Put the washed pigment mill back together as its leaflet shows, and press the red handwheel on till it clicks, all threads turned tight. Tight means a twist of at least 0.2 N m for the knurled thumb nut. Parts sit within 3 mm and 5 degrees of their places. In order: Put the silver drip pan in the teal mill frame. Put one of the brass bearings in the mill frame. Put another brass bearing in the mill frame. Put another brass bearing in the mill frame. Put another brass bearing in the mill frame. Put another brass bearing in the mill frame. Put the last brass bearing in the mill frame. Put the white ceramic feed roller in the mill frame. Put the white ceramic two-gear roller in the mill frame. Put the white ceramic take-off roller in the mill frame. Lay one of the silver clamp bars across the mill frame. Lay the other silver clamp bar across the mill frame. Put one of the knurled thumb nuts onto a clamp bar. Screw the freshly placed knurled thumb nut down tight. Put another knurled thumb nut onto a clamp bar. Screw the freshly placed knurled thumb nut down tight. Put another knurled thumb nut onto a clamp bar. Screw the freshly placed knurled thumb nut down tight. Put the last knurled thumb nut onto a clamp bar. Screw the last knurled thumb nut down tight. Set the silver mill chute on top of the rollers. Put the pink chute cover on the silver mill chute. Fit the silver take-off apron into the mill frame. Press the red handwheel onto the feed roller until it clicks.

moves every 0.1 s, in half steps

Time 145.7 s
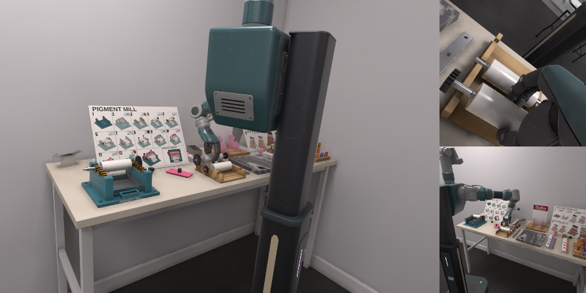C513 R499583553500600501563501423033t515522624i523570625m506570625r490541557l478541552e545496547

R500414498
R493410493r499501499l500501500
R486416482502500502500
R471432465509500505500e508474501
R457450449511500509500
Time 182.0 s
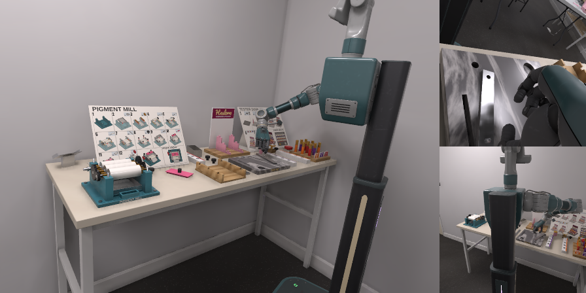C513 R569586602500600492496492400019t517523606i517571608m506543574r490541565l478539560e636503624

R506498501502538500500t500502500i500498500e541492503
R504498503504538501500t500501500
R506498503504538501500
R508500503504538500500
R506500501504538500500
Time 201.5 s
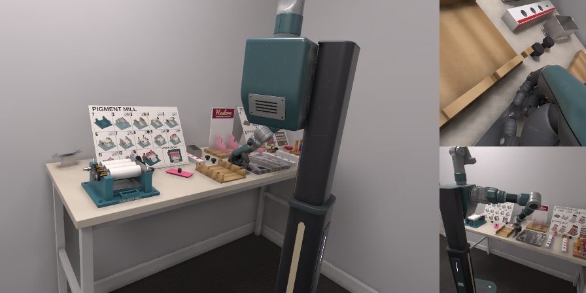C513 R532600562500600501414500552009t518530606i518564607m506543574r490541566l479539560e611493553

Rt500503500i500498501
Rt500505500i500496501
hold
Ri500496501
Ri501496500
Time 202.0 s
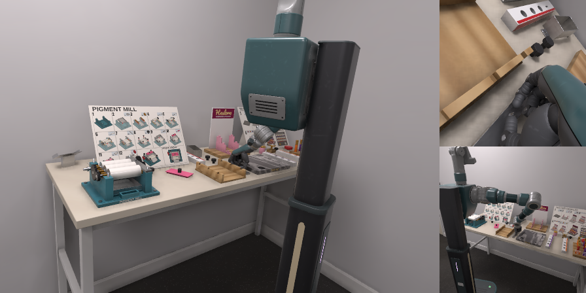C513 R532599562500600501414499552003t518534606i518561607m506543574r490541566l479539560e611492553

Rt500497500i501496500
Ri500496500
Ri500496501
Ri500496501
Ri500496501
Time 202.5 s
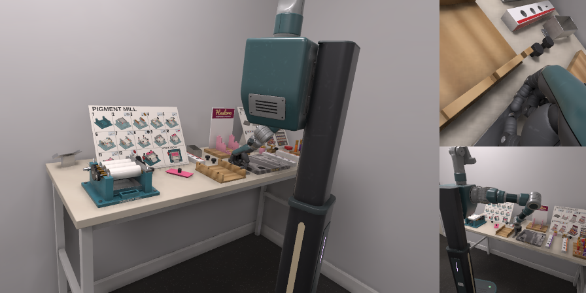C513 R532599562500600501414499552003t517531606i519555607m506543574r490541566l479539560e611492553

Ri500500501
Rt501507498i501496498m500500499r500500499l500500499
Rt501513494i502491494m500500497r500500497l501500497
Rt502516492i503487491
Ri502489493m500500497r500500497
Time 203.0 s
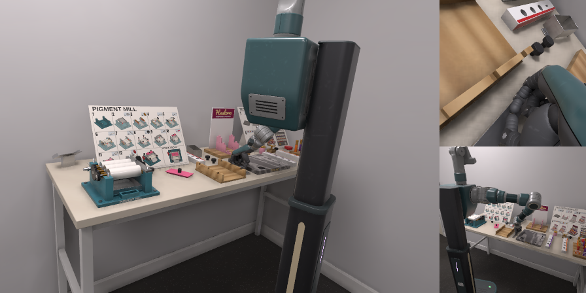C513 R532600562500600501414500552000t518535605i519552606m506543571r490541564l479539557e611492553

Rt502514493i503487493m500500497r500500497l501500497
Ri503487492m500500497
Rm500500497r500500497
Rm500500497r500500497l500500498
hold
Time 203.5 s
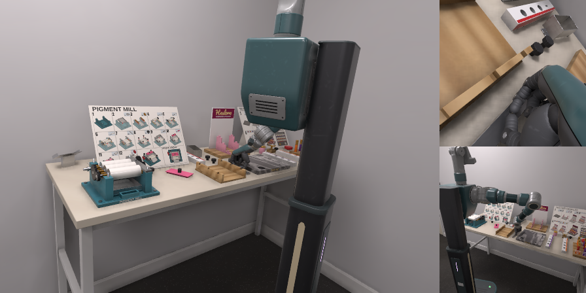C513 R533599562500600501414499552000t518536606i519552607m507543567r491540560l479539554e611492553

Rm500500497r499501497l500501498
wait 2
R496502500t501514492m500501498r500501499l500501499
R493502507
R488502516
R483502524500500500500m500501500r500501499l500501499
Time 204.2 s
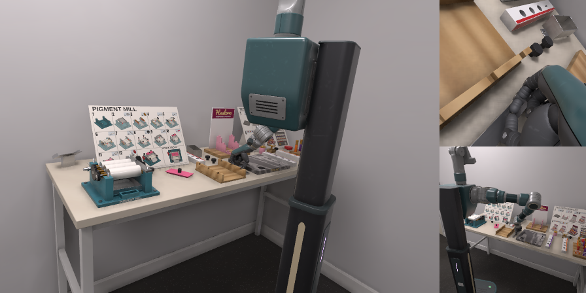C513 R532599564500600501414500552000t518536606i519552607m507544563r490542557l479541551e610493554

R478502533
R474500537e476504515
R473500542
R471500546
R471500544
